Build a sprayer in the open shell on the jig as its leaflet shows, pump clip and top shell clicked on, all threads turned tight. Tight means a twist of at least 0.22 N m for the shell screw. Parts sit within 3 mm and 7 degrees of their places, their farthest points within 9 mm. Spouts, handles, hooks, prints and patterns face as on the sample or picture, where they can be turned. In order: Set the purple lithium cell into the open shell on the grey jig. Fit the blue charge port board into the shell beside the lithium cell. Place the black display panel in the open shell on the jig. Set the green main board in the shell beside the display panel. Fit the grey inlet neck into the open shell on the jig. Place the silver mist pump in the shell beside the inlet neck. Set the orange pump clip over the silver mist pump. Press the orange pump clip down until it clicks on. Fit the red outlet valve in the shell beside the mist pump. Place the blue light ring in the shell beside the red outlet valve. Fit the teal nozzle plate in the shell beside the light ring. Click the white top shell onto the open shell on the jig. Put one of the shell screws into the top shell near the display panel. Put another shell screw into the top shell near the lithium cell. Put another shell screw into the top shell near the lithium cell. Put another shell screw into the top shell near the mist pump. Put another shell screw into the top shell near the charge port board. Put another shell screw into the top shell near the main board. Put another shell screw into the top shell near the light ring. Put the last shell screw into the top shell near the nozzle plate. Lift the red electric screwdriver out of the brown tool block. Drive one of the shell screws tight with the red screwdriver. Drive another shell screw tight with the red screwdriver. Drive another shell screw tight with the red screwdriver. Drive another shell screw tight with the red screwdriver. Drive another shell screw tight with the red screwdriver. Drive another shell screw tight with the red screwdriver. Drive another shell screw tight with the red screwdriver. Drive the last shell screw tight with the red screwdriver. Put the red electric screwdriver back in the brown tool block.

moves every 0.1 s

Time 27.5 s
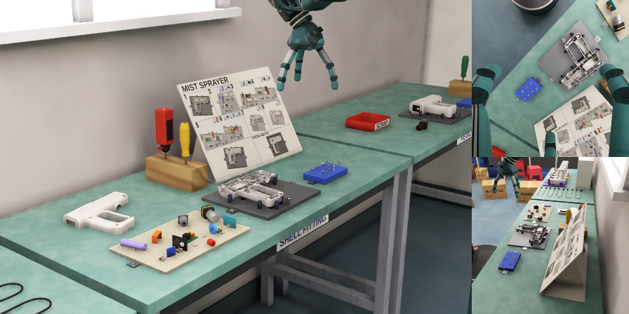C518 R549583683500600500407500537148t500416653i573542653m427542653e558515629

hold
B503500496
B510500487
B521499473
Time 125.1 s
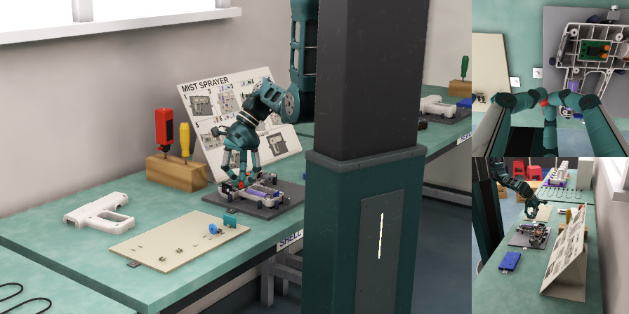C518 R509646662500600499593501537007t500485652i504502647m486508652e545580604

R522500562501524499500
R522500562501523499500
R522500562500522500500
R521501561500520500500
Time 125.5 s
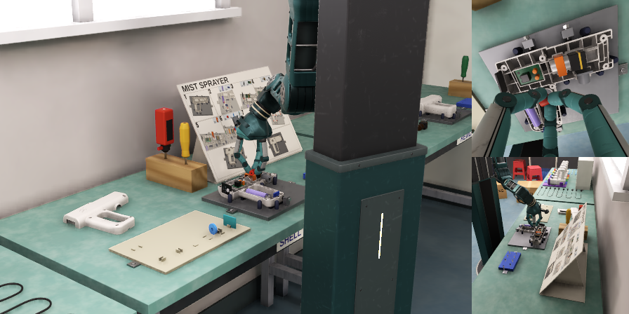C518 R517646687499600499600501506007t500485652i504502647m486508652e542578622

R521501560501517500500
R519505552501514499500
R514511539501510499500
R508515523501506499500
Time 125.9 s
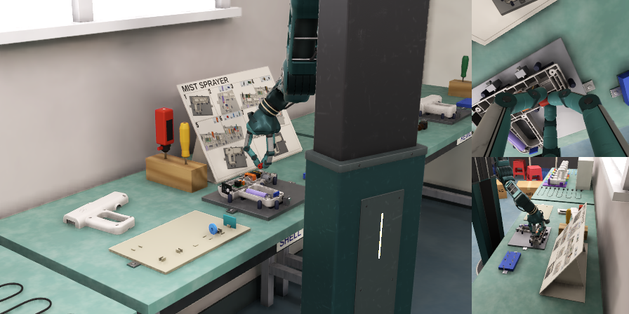C518 R523649707500600499599500488007t500485652i504502647m486508652e543572641

R503513509
R501509501501501500500
R500504499
hold
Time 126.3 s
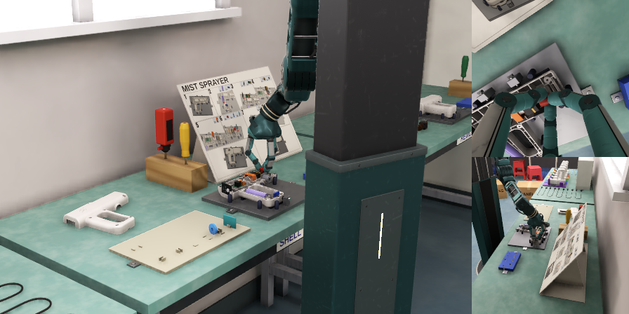C518 R524652708500600500599500486007t500485652i504502647m486508652e543570644

hold
R498501499m510494495
R498503499
R498503499
R499503500i498499498
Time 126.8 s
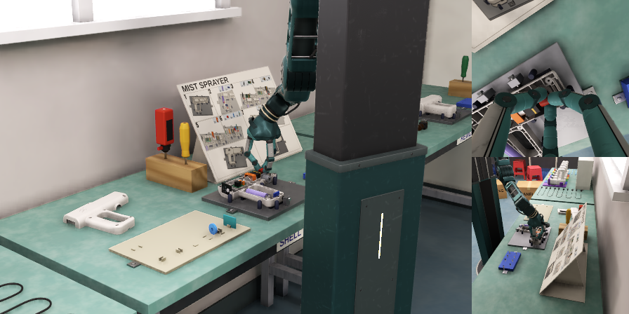C518 R523653708500600500599500486007t500486652i504502647m486508652e543570644

R500503500
R500503500
hold
hold
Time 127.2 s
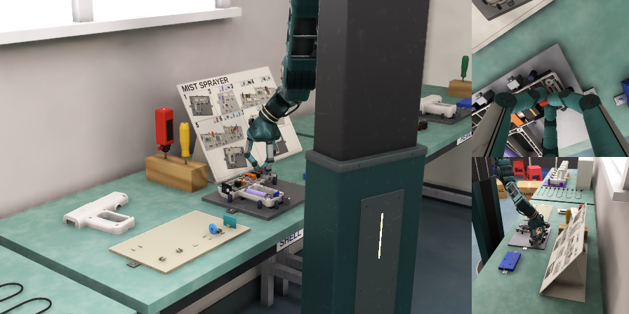C518 R523654708500600500599500486007t500486652i504502646m486508652e543570645

hold
Rt500504498i499500500m505497498
Rt500501500m500500501
Rt500499500i501501500m499500500
R500501499t500499500i502501500m498501500
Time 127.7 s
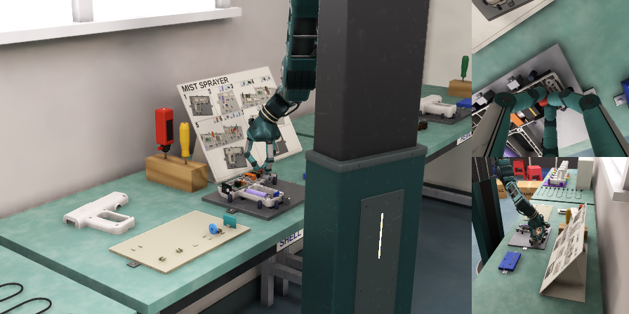C518 R523654708500600500599500486009t500484653i504502646m485508652e543570645

Rt500498499i503502500m498501499
Rm497502500
Rt500498499
Rt500499500m496502501
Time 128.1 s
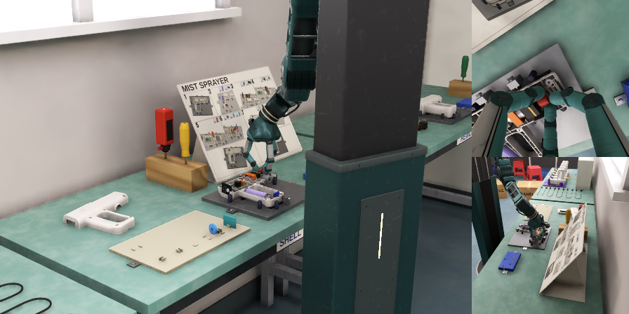C518 R523654708500600500599500486012t500481652i507504646m486508651e543570645

R500498499m495503501
R500493499
R500487499m495503502
R500482500
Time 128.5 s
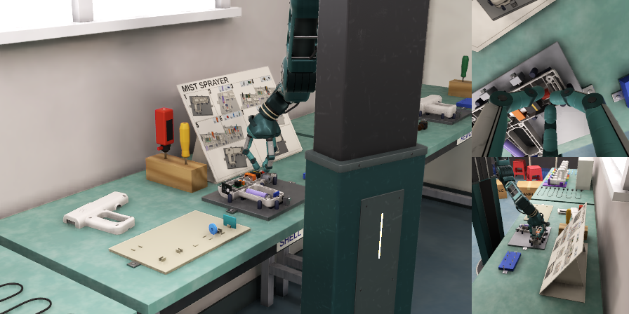C518 R523651707500600500599500486016t500481652i507504646m481511652e543571643

R500484501i505503503m501499500
R500491501i507504505
Rt500499501i508504505
Rt500499500
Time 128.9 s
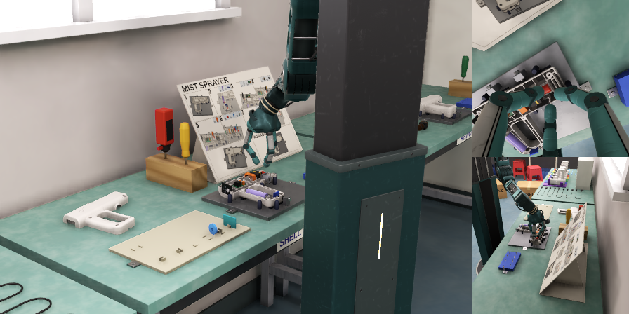C518 R523647708500600500599500486021t500480653i514508651m482510652e543571642

Ri504502501
R499500498501489500500t500501499i501501500
R498500493503468500500t500504499i496498499m504498499
R496500489504451501500t500502500i499499500m501499500
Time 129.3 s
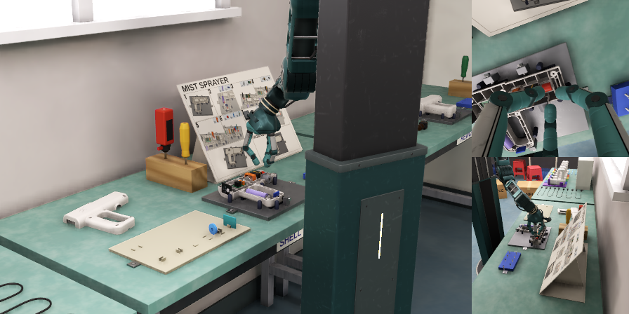C518 R523647706500600503599500514019t500483652i514508651m484509652e543571643

R495500488504445500500m501499500
R495500488504444500500t500503499i496498498m505497498
R495500487505444499500t500499500i500500501m501500500
R494500485506444498500t500503499i497498499m503498499
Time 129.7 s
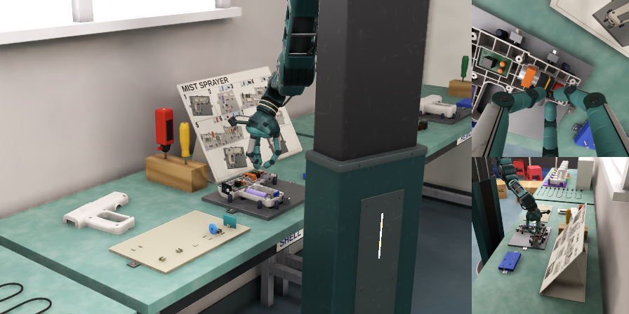C518 R521648701496600508560496580015t500483652i513507651m486508651e541568648

R493500485507445497500t500499501i502501501m499501501
R493500484508445497500t500502499i498499499m502499499
R494501483508445496500t500498501i503502501m499501501
R493501482507445495500i502501501
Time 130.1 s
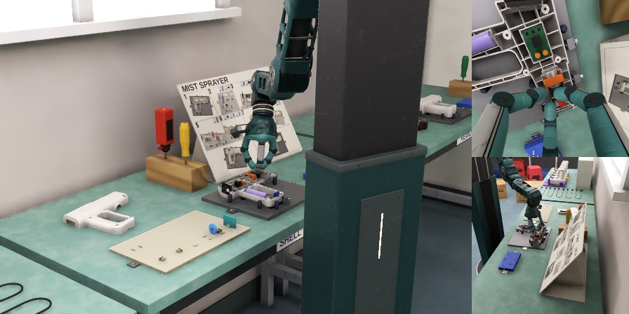C518 R519648694491599515486484598015t500484652i513508652m486508651e536571642

R492500481506445494500
R491500479504445493500
R491501477502445493500
R490501476501445493500
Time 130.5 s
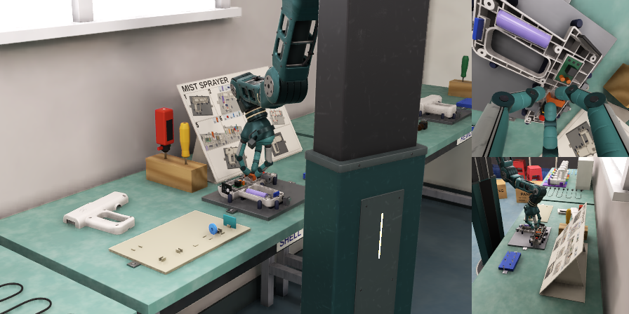C518 R515648685489599512420484558017t500483652i514508652m486508652e534575631

R489501472501444494500
R487501467501444495500
R485501461500445495500
R482501454500448496500
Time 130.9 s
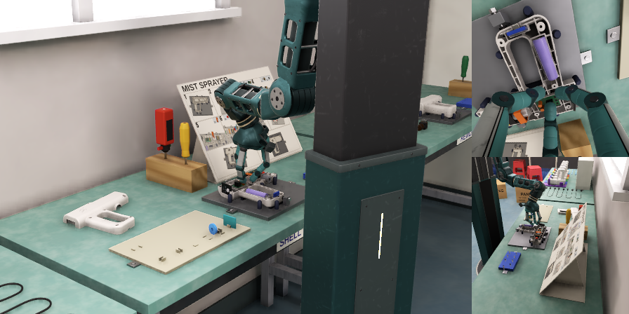C518 R510648671490599505402491484017t500483652i514508652m486508652e537579616

R479501446501453498500
R478501440502462499500
R477501438502473500500
R476502438501483501500
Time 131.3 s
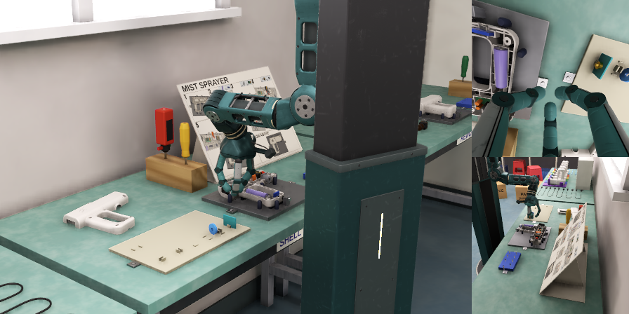C518 R501648647491600503421494439017t500483652i514508652m486508652e548580602

R475502439499490501500
R476502440499496501500
R477502443499499501500
R481501451
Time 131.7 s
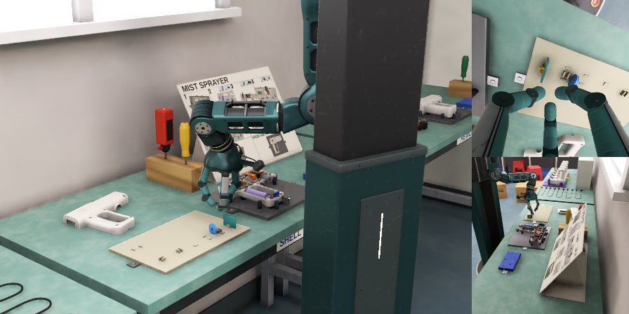C518 R492649623490599503426494433017t500483652i514508652m486508652e551580604

R485501462
R490501476
hold
R499500498
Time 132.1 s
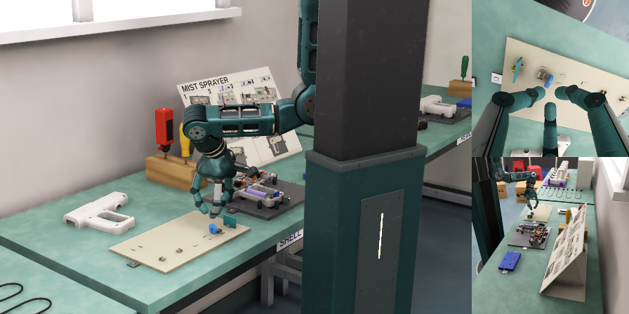C518 R489649614489599502425494434017t500483652i514508652m486508652e547580605

hold
hold
R499508500499500495500
R498516500498500491500
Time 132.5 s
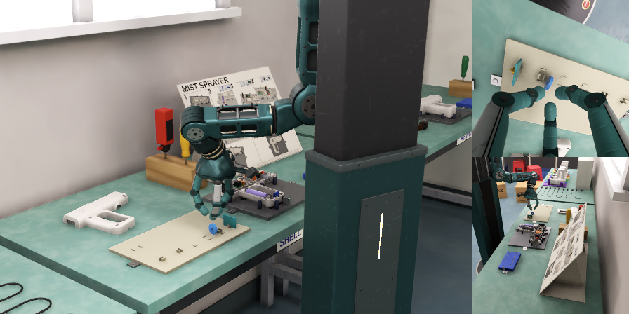C518 R490651614493600501425496434017t500483652i514508652m486508652e546580605

R498519500498500492500
R499517500499500495500
R500514500
R500510500
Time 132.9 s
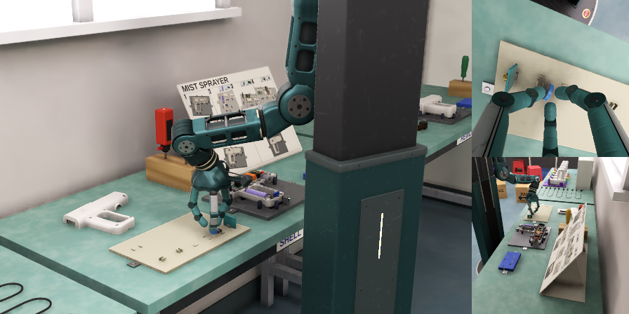C518 R489658614500600500425500434017t500483652i514508652m486508652e539580604

R501505500
hold
hold
Rt500505500i496498500m503498500
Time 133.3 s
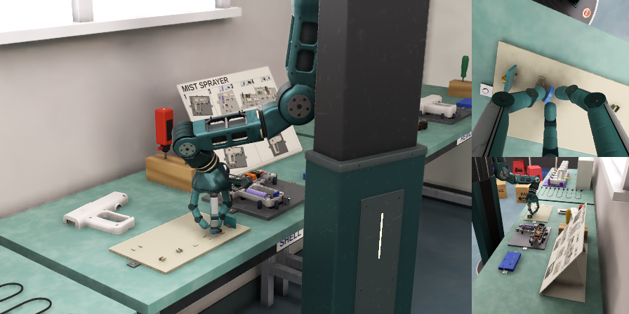C518 R489659614500600500425500434017t500483652i514508652m486508652e539580604

hold
Rt500505500i496498500m504498500
Rt500501500i499499500m501500500
Rt500504498i495497497m505497497
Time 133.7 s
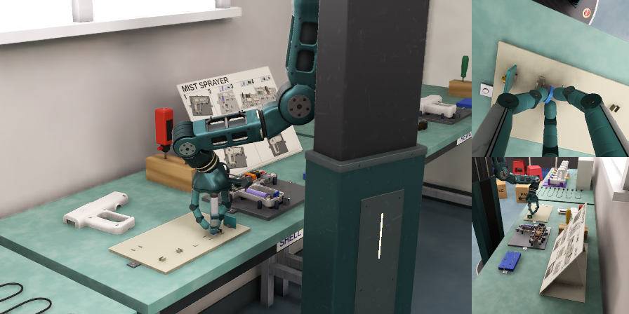C518 R489659614500600500425500434010t500487653i511507653m488507652e539580605

Rt500507496i491495495m508495495
Rt500508495i490494494m510494494
Rt500508496m508495496
R500497500t500509496i493496496m506496497
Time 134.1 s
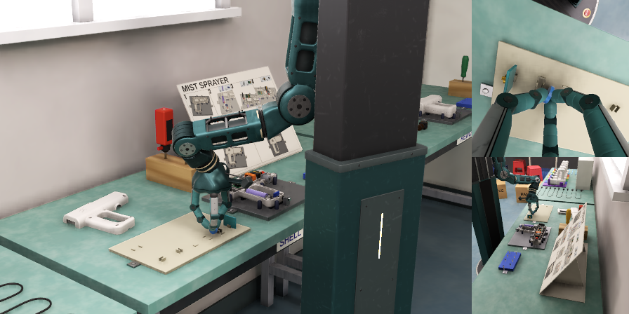C518 R489659614500600500425500434004t500487652i508504650m492505650e539580604

R500491500i495496497
R501481503501498502500i495496497m505496497
R503471507502496506500
R508469519501494505500
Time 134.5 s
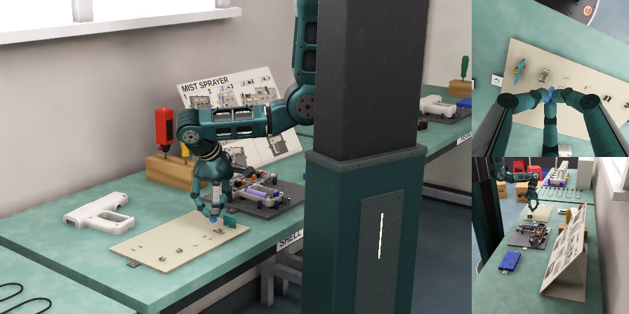C518 R490650616495600501428497431004t500488652i508504651m492505650e543580605

R516473538500492499500i495496497m505496497
R520482553500492496500i495495497m505495497
R522490559500494495500i495495497m505495497
R523496561500495497500i495495497m505495497
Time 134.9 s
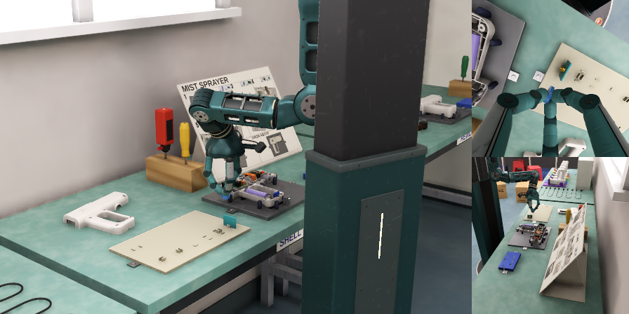C518 R498643637499600500434499424004t500488652i508504651m492505651e549580603

R524499562500496498500i496495497m504495497
R525500561501497499500i496495497m504495497
R524500561501498500500t500510495i496495497m504495497
R523500561i496494497m504494497
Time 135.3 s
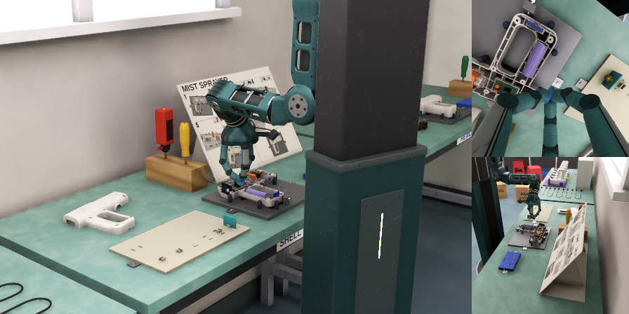C518 R507643662500600499437499422004t500488652i508505651m492505651e545580604

R523501562501499500500i496494497m504494497
R523501562i496494497m504494497
R524500562i496494497m504494497
R523500561i497494497m503494497
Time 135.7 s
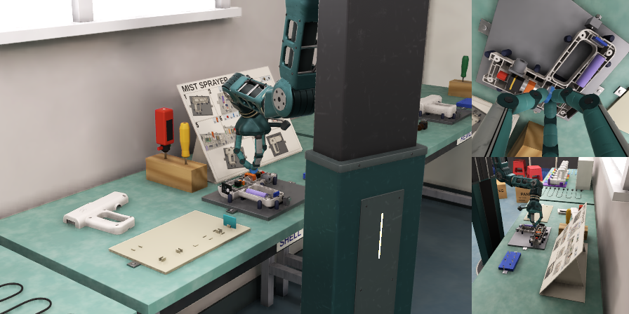C518 R516643687500600499438499421004t500488652i508505651m492505651e538579615

R523501560i497494497m503494497
R520506553i497494497m503494497
R515512540i497494497m503494497
R509515524i497494498m503494498
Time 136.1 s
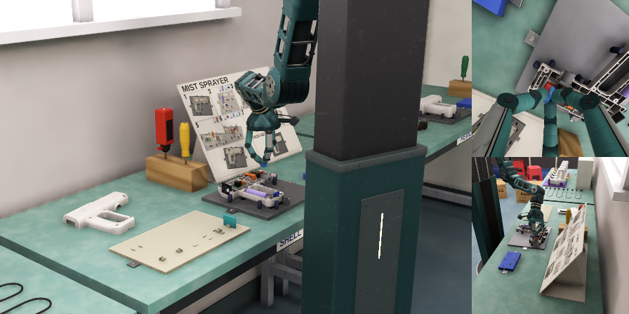C518 R523646706500600499438499421004t500488652i508505651m492505650e535575631

R503514511i497494498m503494498
R500509502i497494498m503494498
Ri497494497m503494497
Ri497494497m503494497
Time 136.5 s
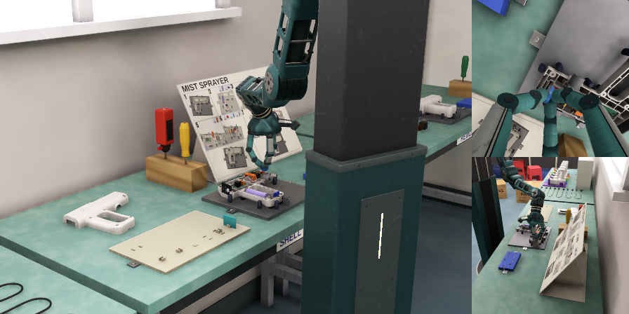C518 R524649708500600499438499422004t500488652i508505651m492505651e534574634

Ri498494497m502494497
Ri498494498m502494498
R500501500501499499500i498494498m502494498
R500502500503499498500i498494498m502493498
R499503500504500497500i498494498m502493498
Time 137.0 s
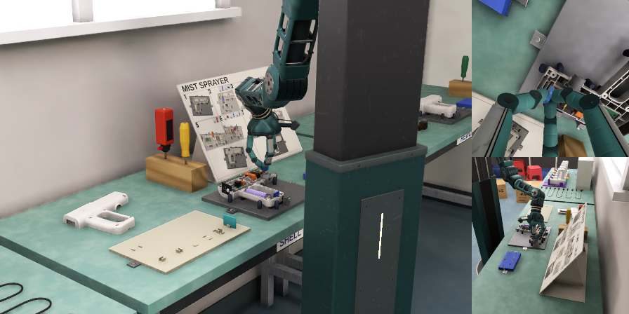C518 R524650708501600501439502421004t500488652i508505651m491505651e534574633

R499503500502500498500i498494498m502493498
R500503500t500511494i498494497m502493497
R500503500i498493497m502493497
R500503500i498494498m502493498
